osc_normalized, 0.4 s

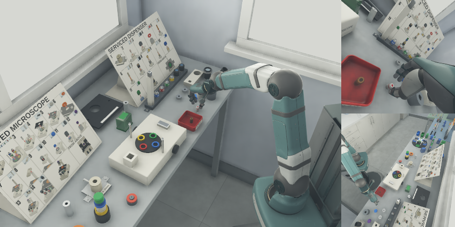R 258 -517 895, -8 -7 -99, 47 -88 3, 28, tips 15 26 125, 24 68 125, 6 69 125. Base. Camera 586 627 1930, -13 -72 -68, -99 17 1

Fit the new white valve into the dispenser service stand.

[-0.013, -0.011, -0.113, 0.000, 0.000, 0.000, 0.68, -0.001, 0.044, 0.000, 0.000, -0.039, 0.000, 0.000, -0.042, 0.001, 0.000, 0.000, 0.000]
